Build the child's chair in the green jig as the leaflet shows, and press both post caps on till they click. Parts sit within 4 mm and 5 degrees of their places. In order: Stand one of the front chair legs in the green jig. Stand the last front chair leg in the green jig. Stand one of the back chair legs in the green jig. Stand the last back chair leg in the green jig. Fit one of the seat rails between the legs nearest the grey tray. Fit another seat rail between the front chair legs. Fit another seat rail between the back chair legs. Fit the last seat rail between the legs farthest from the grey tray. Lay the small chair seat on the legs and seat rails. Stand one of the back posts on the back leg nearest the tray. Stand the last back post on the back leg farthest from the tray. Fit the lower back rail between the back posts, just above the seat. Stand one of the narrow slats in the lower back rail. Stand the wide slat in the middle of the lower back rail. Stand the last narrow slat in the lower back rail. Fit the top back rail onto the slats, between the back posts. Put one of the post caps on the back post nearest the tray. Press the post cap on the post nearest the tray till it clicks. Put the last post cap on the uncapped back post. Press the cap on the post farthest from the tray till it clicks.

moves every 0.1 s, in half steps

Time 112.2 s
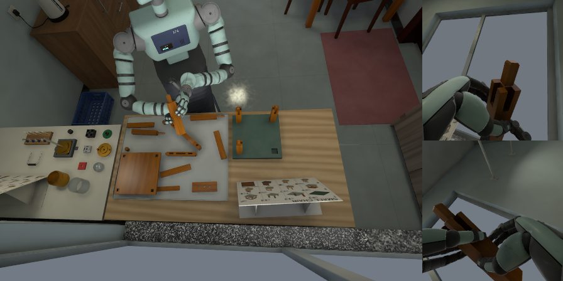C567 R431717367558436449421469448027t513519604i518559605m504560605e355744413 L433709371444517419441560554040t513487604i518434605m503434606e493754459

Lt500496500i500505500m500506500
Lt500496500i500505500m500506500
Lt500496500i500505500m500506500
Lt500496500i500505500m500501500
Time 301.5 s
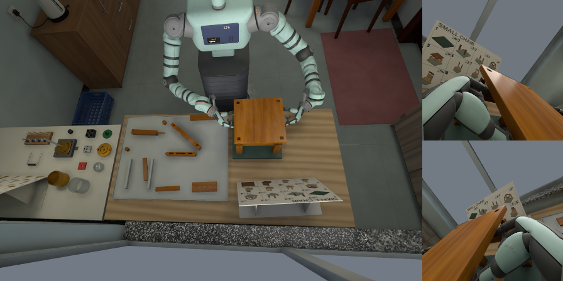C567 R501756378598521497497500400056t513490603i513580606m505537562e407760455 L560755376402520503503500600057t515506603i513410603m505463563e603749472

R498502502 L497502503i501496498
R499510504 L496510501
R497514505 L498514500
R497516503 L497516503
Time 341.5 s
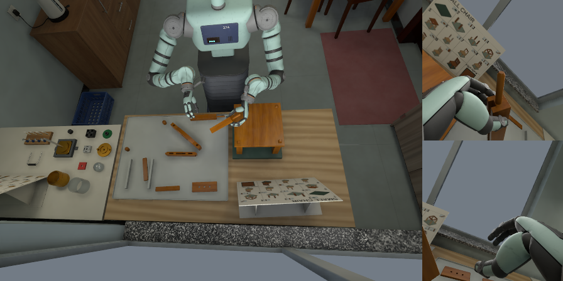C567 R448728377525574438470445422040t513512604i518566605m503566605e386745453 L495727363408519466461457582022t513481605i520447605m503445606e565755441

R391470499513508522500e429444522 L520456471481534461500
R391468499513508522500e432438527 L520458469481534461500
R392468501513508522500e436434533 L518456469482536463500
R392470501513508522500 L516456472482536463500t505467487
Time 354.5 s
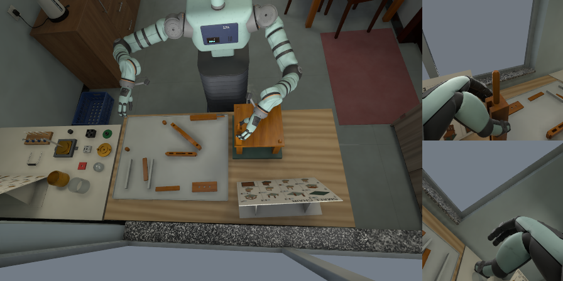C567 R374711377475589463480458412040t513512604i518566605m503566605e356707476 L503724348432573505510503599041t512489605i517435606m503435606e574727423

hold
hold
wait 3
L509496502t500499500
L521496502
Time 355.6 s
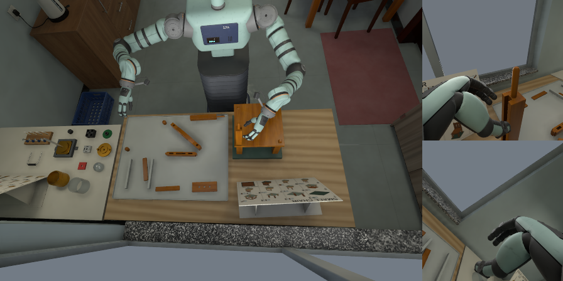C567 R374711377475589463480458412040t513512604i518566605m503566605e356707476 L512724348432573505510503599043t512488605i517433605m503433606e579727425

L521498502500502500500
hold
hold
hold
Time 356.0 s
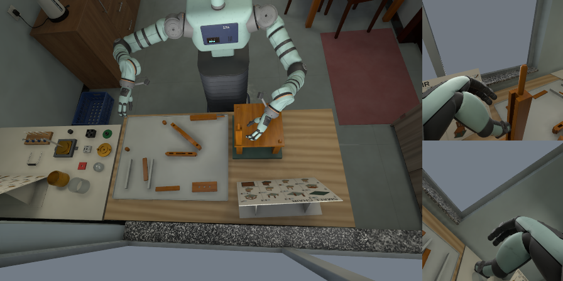C567 R374711377475589463480458412040t513512604i518566605m503566605e356707476 L514724348432573505511503599043t512488605i517433605m503433606e580727426

hold
R512508508502500502500t500498500i500503500m500503500 L516494507497496497500
R524522515505498503500 L535490511495494489500
R536536523507498503500t500498500 L555486519492492481500
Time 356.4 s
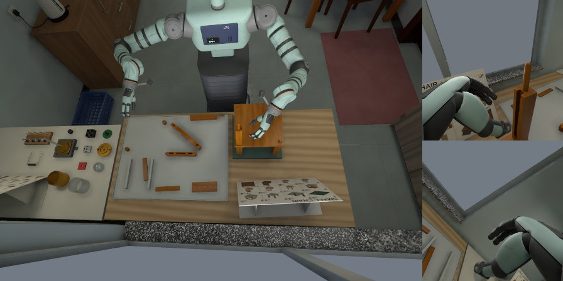C567 R377715379474590465482460410044t513511604i518568605m503568605e356707476 L519723349437577501508505600043t512488605i517433605m503433606e583726427

R547550529509498504500 L573484525489488476500
R559560534511496506500 L590482527490486472500
R563570537516496507500 L599478529489486468500e557476535
R566574539516496507500 L601478531486484464500
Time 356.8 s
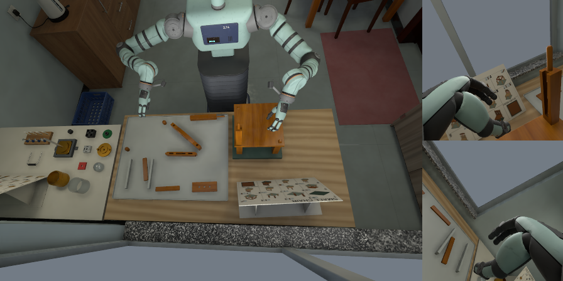C567 R390730386470591473486468406045t513510604i518568605m503569605e357712475 L540719354456589487499514599043t512488605i517433605m503433605e596722434

R565574537515496505500 L601478529486484464500
R565572537515496505500 L601480529488484466500
R566574539515496505500 L601480531488482466500
R566574539516496507500 L601480531486484464500e545478554
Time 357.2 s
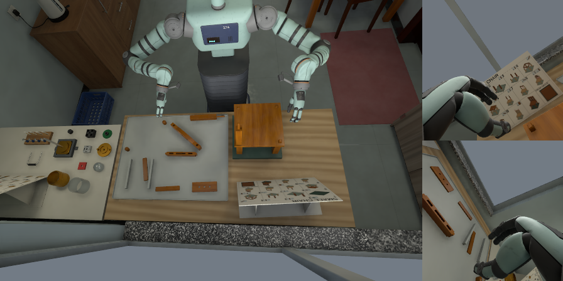C567 R404747395467593482490478403045t513510604i518568605m503569605e361723470 L563716360483595473491526596043t512488605i517433605m503433605e608715445

R564574539516496507500 L601480531486484464500e538482553
R563574537515496505500 L594482528488484466500
R563574537515496505500 L588484526489484468500
R565574537514496507500 L577484522490486472500
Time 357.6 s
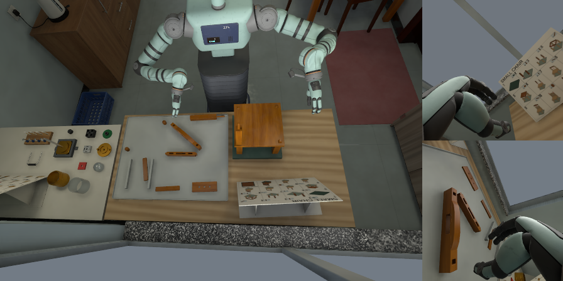C567 R419764403462592491494488401045t513510604i518568605m503569605e370737466 L584712365511593464488538592043t512488605i517433605m503433605e616711457

R563574537514496507500 L562486519491490477500
R559570536513496505500 L544490515495492485500
R554566533513496503500 L527492510496494491500
R541560526511498504500 L511496506499498494500
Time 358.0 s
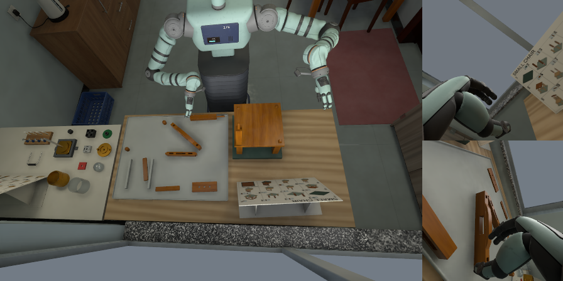C567 R432780410458591499497498400045t513510604i518568605m503569605e382751465 L594711368522589461488543590043t512488605i517433605m503433605e619709464

R524552517507498503500e518514498
R510540508 L498496502
R501528504
R498512502
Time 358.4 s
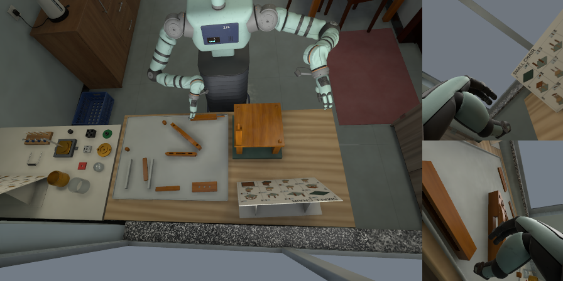C567 R434789412457590501497500400045t513510604i518568605m503569605e385753465 L594711368522589461488542590043t512488605i517433605m503433605e619709464

hold
hold
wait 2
R498498500 L497496503
R496498501 L494496501
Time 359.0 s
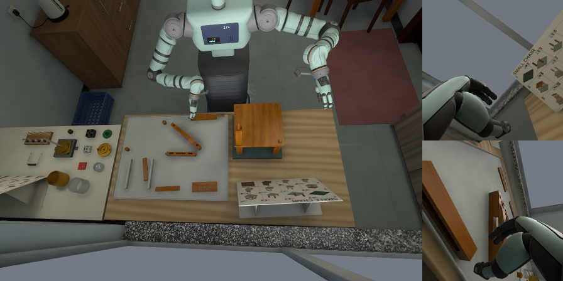C567 R434789412458591501497500400045t513510604i518568605m503569605e385753465 L594711368522589461488542590043t512488605i517433605m503433605e619709464

hold
hold
hold
R498510502
R498522500
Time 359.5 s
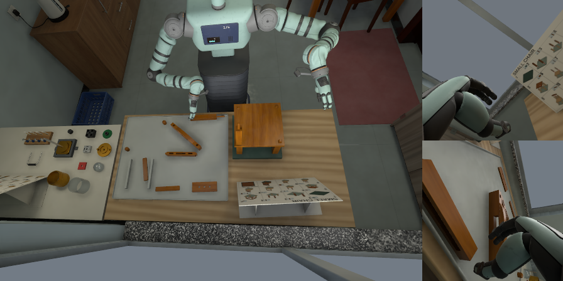C567 R434789412458591501497500400045t513510604i518568605m503569605e384753465 L593711368522589461488542590043t512488605i517433605m503433605e619709464

R498530500
R498534500
R498532502e499496494
R498526502
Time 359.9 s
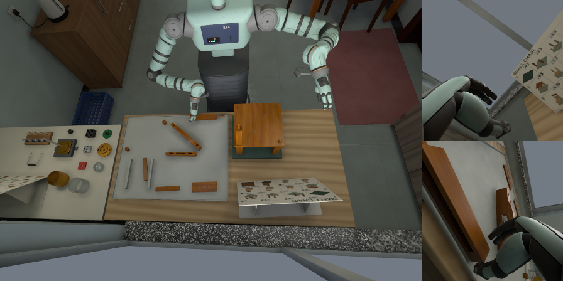C567 R433797412457590501497500400045t513510604i518568605m503569605e384752465 L593711368522589461488542590043t512488605i517433605m503433605e619709464

R498518502
R498512502
R498506502
hold
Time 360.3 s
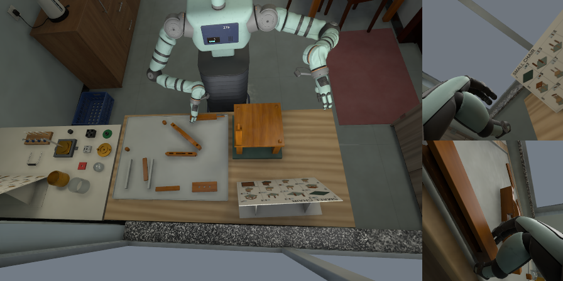C567 R433801412457590501497500400045t513510604i518568605m503569605e384752465 L593711368522589461488542590043t512488605i517433605m503433605e619709464

hold
Rt500503500i500497500m500497500
Rt500506500i500495500m500495500
Rm500495500
Rt500505500i500495500m500495500
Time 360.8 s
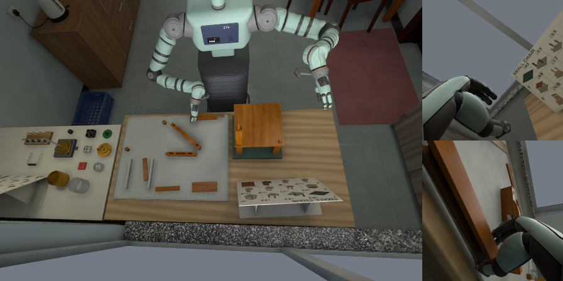C567 R433801412458591501497500400036t513515604i518564605m503564605e384752465 L593711368522589461488542590043t512488605i517433605m503433605e619709464

Rt500504500i500495500m500495500
Rt500499500i500495500m500495500
Ri500495500m500495500
Ri500495500m500495500
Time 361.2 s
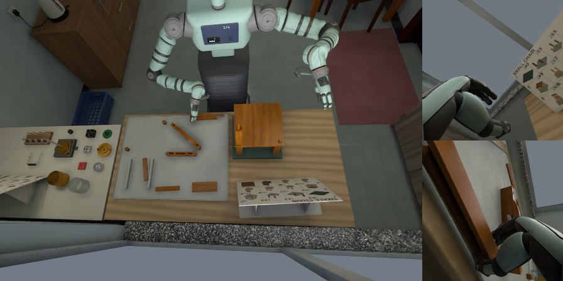C567 R433801412458591501497500400031t513514605i518558605m503558605e384752465 L593711368522589461488542590043t512488605i517433605m503433605e619709464

Ri500495500m500495500
Ri500495500m500495500
Ri500495500m500495500 L499496504
Ri500495500m500495500
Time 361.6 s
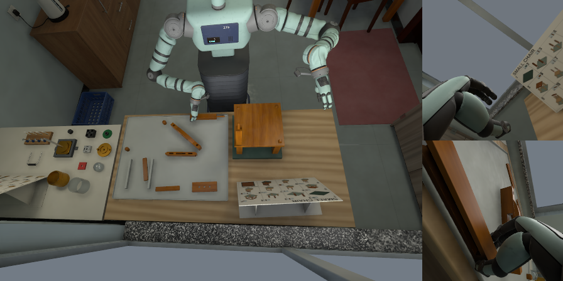C567 R433801412458591501497500400026t513513605i518553605m503553606e384752465 L593711368522589461488542590043t512488605i517433605m503433605e619709464

Ri500495500m500494500
Rt500503500i500499500m500499500
Rt501516497i499493497m500497498
Rt502528493i499486494m501494496
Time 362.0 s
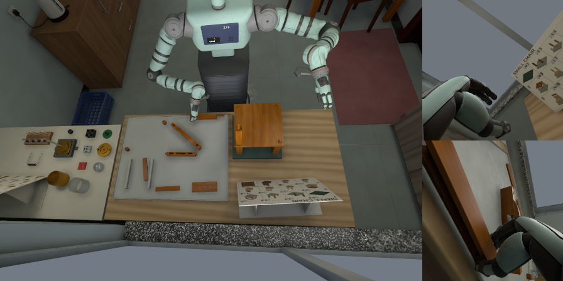C567 R433801412458591501497500400023t513515604i518551605m503551606e384752465 L593711368522589461488542590043t512488605i517433605m503433605e619709464

Rt503535488i499481490m501490494
Rt503533489i499481491
Rt503534488i500480491m500489495
hold
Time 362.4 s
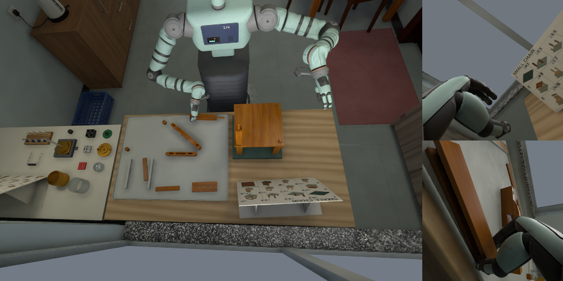C567 R433801412458591501497500400021t513516604i513550604m503550604e384752465 L593711368522589461488542590043t512488605i517433605m503433605e619709464

Ri503480491
R498494502 L497496503t500503500i500498500m500497500
R498480502 L483498506501506504500t500505500i500495500m500495500
R500462500 L467498509504514507500
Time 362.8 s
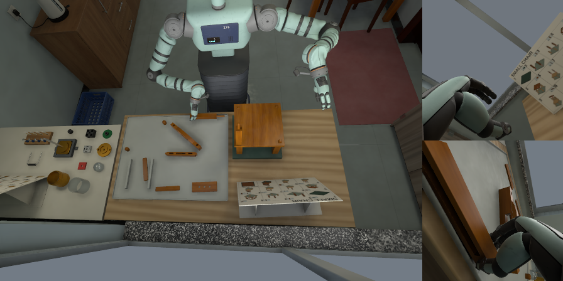C567 R433798412458591501497500400021t513516604i519550605m503550605e384752465 L591711368519590461490541591049t512491605i518430606m503430606e619709464

R507438496503496493500e494490491 L447500512509522512500
R519422492504494483500e490480482 L430500515512530518500
R535428482509488467500e487472476 L414502517515538523500
R549442473512482452500e482464473 L402502520518544525500e488514472
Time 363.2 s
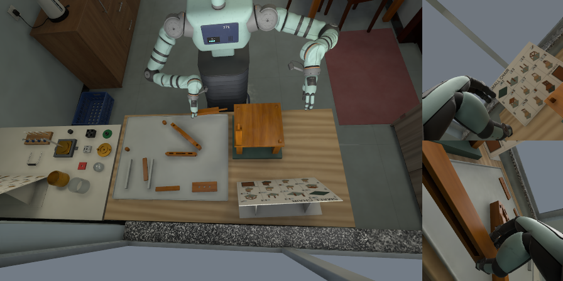C567 R440784409475597503505505400021t513516604i520550605m503550605e382749462 L574712371497595468508532594052t512493605i517428605m503428605e618709462

R555454470513480448500 L398504518518546527500e482520465
R557458469515480446500 L398504518518546527500e476522458
R559460469514480444500 L398504518518546527500
R559460469512480444500 L396504519518546527500
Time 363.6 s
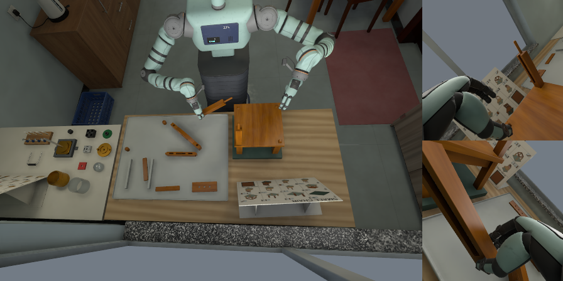C567 R453776403509599512521510403021t513516604i520550605m503550605e380743457 L553714375474595484532524592052t512493605i517428605m503428605e614713453

R556460467512480444500 L396504519519546529500
R556462467512480444500 L398504518519546529500
R556464467513482446500 L395506517518546527500e442540441
R555466470513482448500 L395506517518546527500e431542439
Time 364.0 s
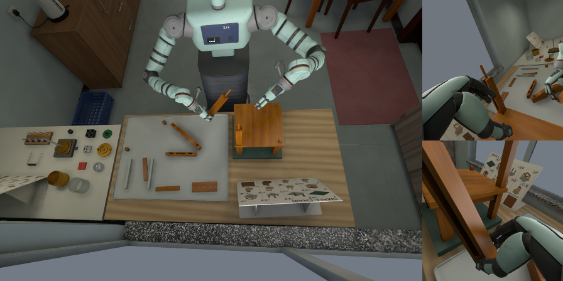C567 R468767395547584528541507409021t513516604i520550605m503550605e383743454 L527716380453587514561521577052t512493605i517428605m503428605e604720441

R545472474511486455500 L395506517518544527500
R536478480508488463500 L395508517516544527500
R528482486505492474500 L400508518516542525500
R519486492502496483500 L408508518515536523500
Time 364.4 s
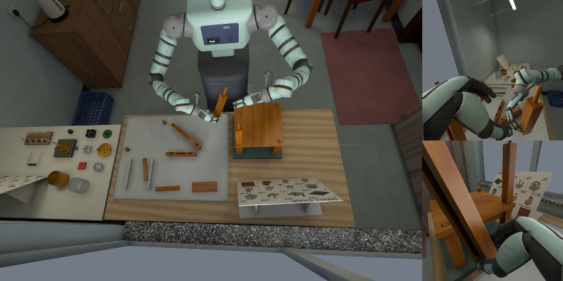C567 R476763391562569537550501413021t513516604i520550605m503550605e390746450 L507717383447575539577524559052t512493605i517428605m503428605e587727430

R510492498502498489500 L425514523510526516500
L446520524504516509500
L468520523503506505500
L483516518
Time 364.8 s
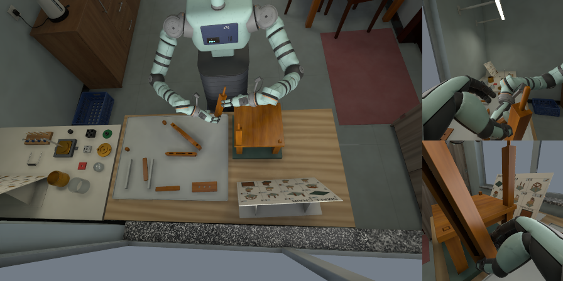C567 R477762390565566538551500414021t513516604i520550605m503550605e391747450 L493722389446568551582528549052t512493605i517428605m503428605e578732427

L494508510500500500500
L499500504
hold
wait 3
L501498504
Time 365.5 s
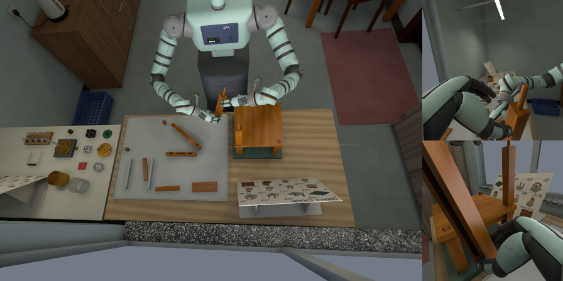C567 R477762390565566538550500414021t513516604i520550605m503550605e391747450 L493723389447568551582528549052t512493605i517428605m503428605e578733428

R501498504
L502498502
hold
R500496502t505534488i497480491
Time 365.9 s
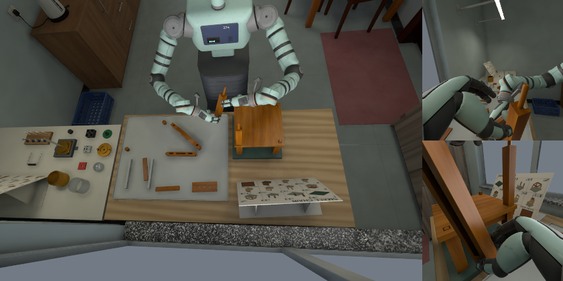C567 R477762391565566538550500414021t513516604i520550605m503550605e391747450 L493723389447568551582528549052t512493605i517428605m503428605e578733428

hold
L498500509498500500500
L492504518497500503500
L487510525497502503500
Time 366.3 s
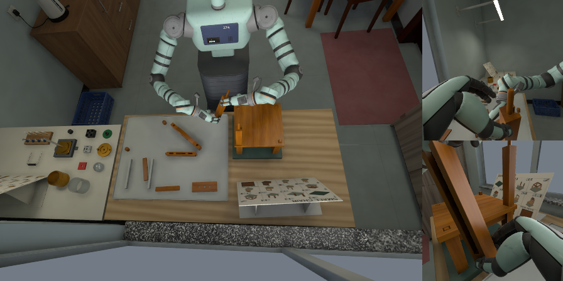C567 R477762391565566538550500414021t515516605i517551605m503550605e391747450 L492724391446568550582530548052t512493605i517428605m503428605e578734429

L484516528497502503500
Rt501534488m501490496 L483518524e488526513
L484518520e488522509
L487514515e491514506
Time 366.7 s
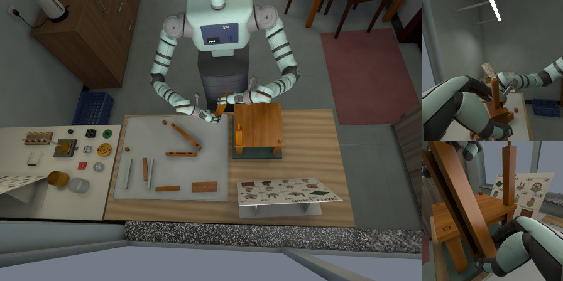C567 R477762391565566538550500414021t514516605i517551605m503550605e391747450 L488729396446568549582531547052t512493605i517428605m503428605e576740431

L490512510
L493506508
hold
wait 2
Lt500495500i500504500m500505500
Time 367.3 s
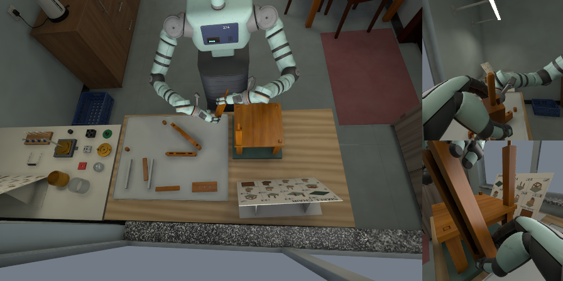C567 R477762391565566538550500414021t514516604i517551605m503550605e391747450 L487730397446568549582531547052t512493605i517428605m503428605e576741432

hold
Rt501533488m501489495 Lt500495500i500504500m500505500
Lt500495500i500505500m500505500
Li500505500m500505500
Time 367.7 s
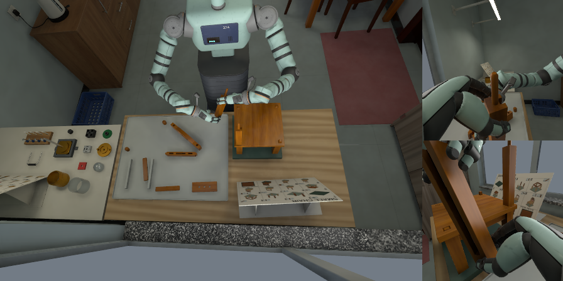C567 R477762391565566538550500414021t513516604i517551605m504551605e391747450 L487730397446568549582531547040t512487605i517434606m503435606e576741432

Lt500496500i500505500m500506500
Lt500496500i500506500m500506500
Lt500496500i500506500m500506500
Lt500496500i500506500m500506500
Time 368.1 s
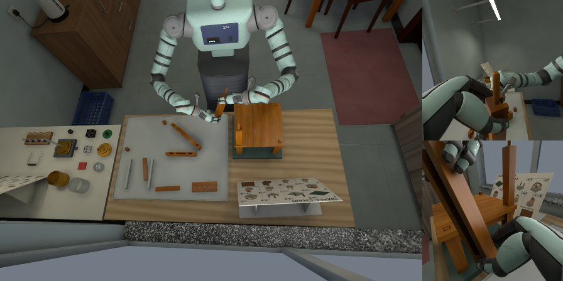C567 R477762391565566538550500414021t513516604i517551605m504551605e391747450 L487730397446568549582531547029t513483605i517441606m503442606e576741432

Lt500495500i500506500m500506500
Lt500495500i500506500m500506500
Lt500500499i500506500m500500499
Lt501492498i500505498m501503498
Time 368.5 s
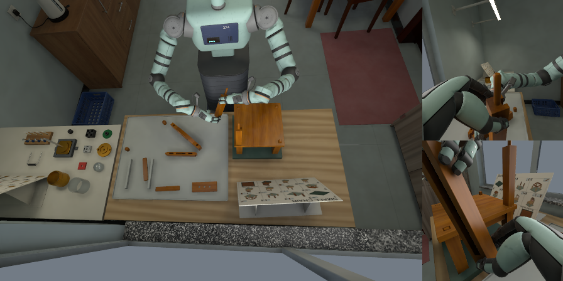C567 R477762391565566538550500414021t513516604i517551605m504551605e391747450 L487730397446568549582531547026t512483605i517445606m503445606e576741432

Lt502479494i500511496m501507497
Lt503468489i499517493m501511496
Lt504466487i499519492m500511496
Li499520492m500512495
hold
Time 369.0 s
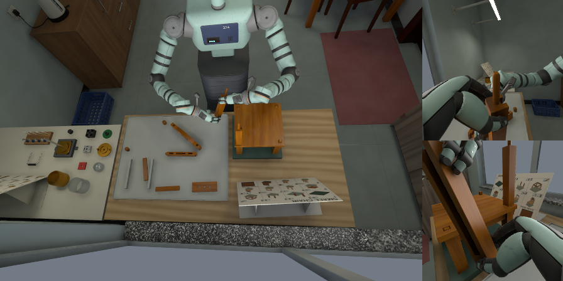C567 R477762391565566538550500414021t513516604i517551605m504551606e391747450 L487730397446568549582531547022t513480604i516446605m503445605e576741432

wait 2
Rt501518496i500489496m500494498
Rt501500500i500499500m500499500
Rt500499500i500501500m500501500
Rt500499500i500502500m500502500
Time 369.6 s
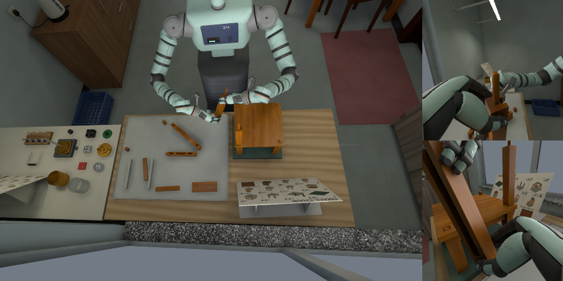C567 R477762391565566538550500414025t513514605i517552606m504552606e391747450 L487730397446568549582531547022t513480604i516446605m503445605e576741432

Rt500499500i500502500m500502500
Rt500498500i500503500m500503500
Rt500495499i500510499m500510499
Rt500493499i500514499m500514499
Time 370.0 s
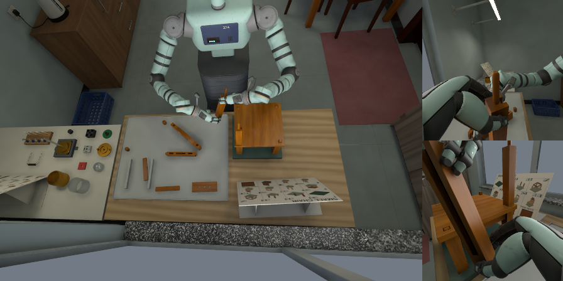C567 R477762391565566538550500414034t513511604i517558605m504558606e391747450 L487730397446568549582531547022t513480604i516446605m503446605e576741432

Rt500497500i500512500
Rt500501500
Ri501502500 Lt502468487m501511496
hold
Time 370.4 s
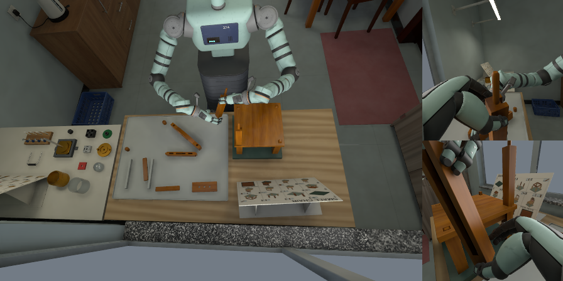C567 R477762391565566538550500414044t513510604i517568605m504568605e391747450 L487730397446568549582531547022t513480604i516446605m503445605e576741432

hold
hold
R496492501
R489484494
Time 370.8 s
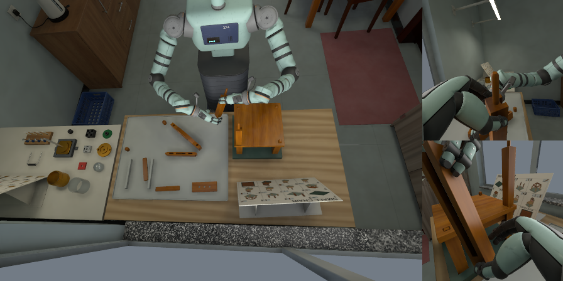C567 R477761390565566538550500414044t513511604i518567605m504568605e391747450 L487730397446568549582531547022t513480604i516446605m504445605e576741432

R479476490
R472470486
R475470487
R479476490
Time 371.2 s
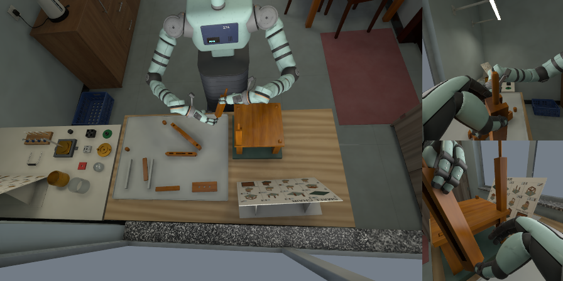C567 R471756387565566538550500414044t513511604i518568605m504568605e388743448 L487730397446568549582531548022t513480604i516446605m504445605e576741432

R487484495
hold
hold
hold
L511488495500496498500
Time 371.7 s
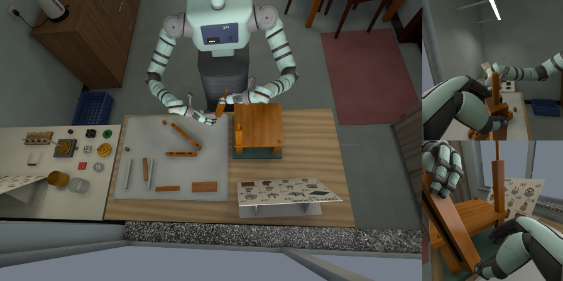C567 R470755386565566538550500414044t513511604i518568605m504568605e387742448 L487730397446568549582531547022t513480604i516446605m504445605e576741432

L526476486502490498500
L541464474505484497500
L555454463507478496500
L570448454507472496500
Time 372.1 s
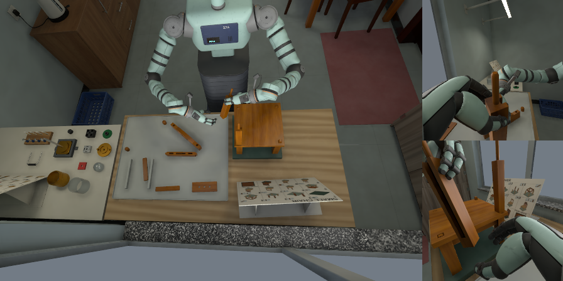C567 R470755386565566538550500414044t513511604i518568605m504568605e387742448 L496723391442568545577527558022t513480604i516446605m504445606e582735432

L577448448507470496500
L582454445509468494500
L584460445511466494500e539462508
L586464442509464494500
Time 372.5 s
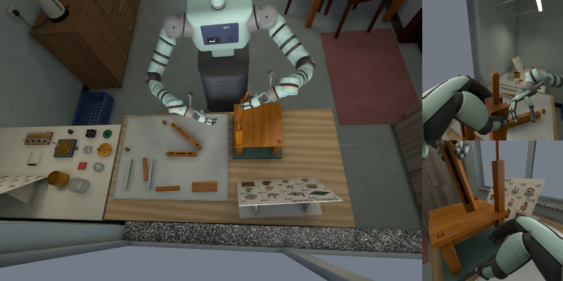C567 R470755386565566538550500414044t513511604i518568605m504568605e387742448 L514714378435567535561520577022t513480604i516446605m504445606e592726433

L588468442509464494500
L588474442511464494500
L586478442511464494500
L587484440509464494500
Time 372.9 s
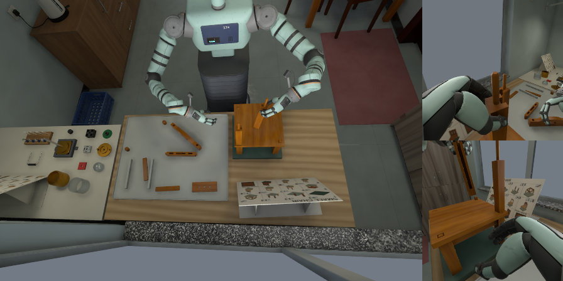C567 R470755386565566538550500414044t513511604i518568605m504568605e387742448 L533708364430568522538510592022t513480604i516446605m504445606e599716435

L587492440509462494500
L582500443509464494500
L575510449508468492500
L557524461507474494500
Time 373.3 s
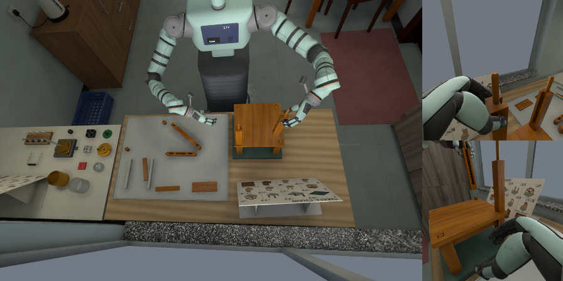C567 R470755386565566538550500414044t513511604i518568605m504568605e387742448 L552708350429570508513502599022t512480604i516446605m504445606e601710435

L534536476503484497500
L514536491502492498500
L502528500
L498514502
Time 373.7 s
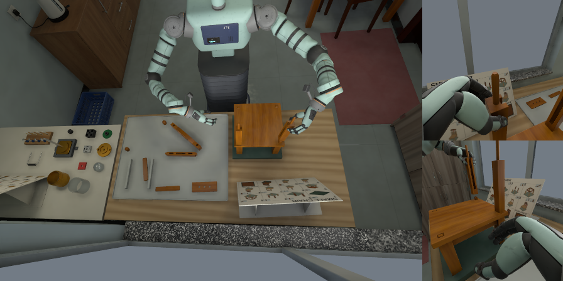C567 R470755386565566538550500414044t513511604i518568605m504568605e387742448 L557716346429570504506500600022t512480604i516446605m504445606e601713436

L498502502500500498500
hold
hold
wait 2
L497496503
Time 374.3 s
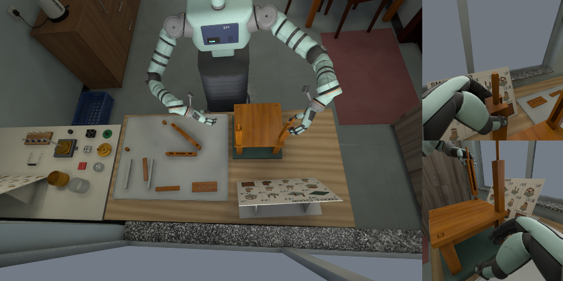C567 R470755386565566538550500414044t513511604i518568605m504568605e387742448 L557717346430571504505500600022t512480604i516446605m504445606e601713436

hold
L497496503
hold
hold
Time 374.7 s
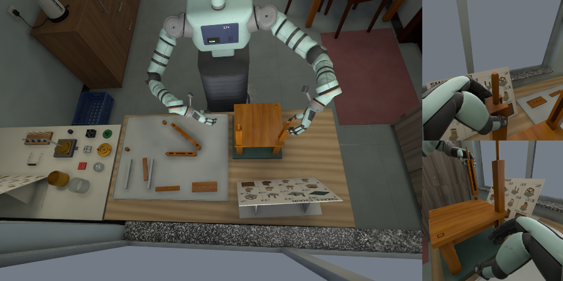C567 R470755386565566538550500414044t513511604i518568605m504568605e387742448 L556717346430571504506500600022t512480604i516446605m504445606e601713436

hold
L495498503499500496500
L490500502499502494500
L490498502498502492500
